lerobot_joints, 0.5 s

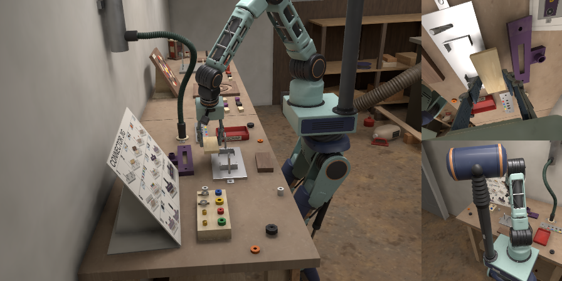R joints -35 31 -2 108 -21 53 -44, 426 163 953, 2 -34 -94, 100 3 1, 55. Torso joints 397. Base. Camera 438 1419 1503, -1 -92 -40, -100 3 -5
{"j1.pos": -34.8, "j2.pos": 31.4, "j3.pos": -1.6, "j4.pos": 108.3, "j5.pos": -20.9, "j6.pos": 52.5, "j7.pos": -43.6, "grip.pos": 40, "t1.pos": 397.3, "forward.pos": 0.0, "left.pos": 0.0, "turn_left.pos": 0.0}

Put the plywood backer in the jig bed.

{"j1.pos": -40.0, "j2.pos": 31.0, "j3.pos": -0.2, "j4.pos": 114.8, "j5.pos": -20.0, "j6.pos": 49.2, "j7.pos": -34.5, "grip.pos": 35, "t1.pos": 397.4, "forward.pos": -0.2, "left.pos": -0.3, "turn_left.pos": 0.0}
